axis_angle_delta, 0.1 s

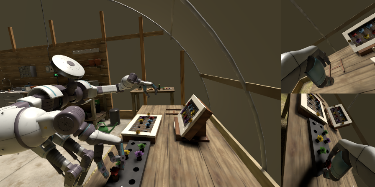R 732 -514 74, 23 -23 -94, 70 71 0, 25, tips 21 27 153, 22 89 155, 9 55 86. L 775 332 197, 34 6 -94, -93 -16 -34, 50, tips 21 -23 154, 33 -93 154, 9 -93 154. Base. Camera 950 -925 445, -22 96 -18, 98 21 -6

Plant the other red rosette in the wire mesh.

right position: 0.0 0.1 3.9; gripper: 1.0; thumb: 0.0 0.3 0.0; index: 0.0 -0.3 0.0; middle: 0.0 0.0 0.0
left position: 0.0 0.0 0.0; gripper: 5.0; thumb: 0.0 0.0 0.0; index: 0.0 0.0 0.0; middle: 0.0 -0.1 0.0
